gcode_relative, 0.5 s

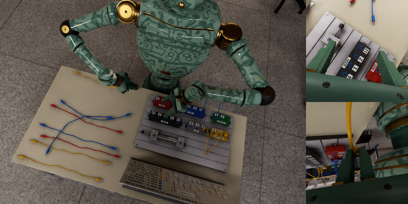R 237 -148 903, -26 71 -66, -94 -35 0, 10. L 382 43 1038, 21 -54 -81, -94 -35 0, 71. Base. Camera 859 3 2083, -43 -2 -90, -24 97 9

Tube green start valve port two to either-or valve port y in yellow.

T1 G91 G1 X73.7 Y5.3 Z105.7 A-21.0 B-8.9 C37.8 S0.0
T2 G91 G1 X-3.4 Y-13.3 Z-0.6
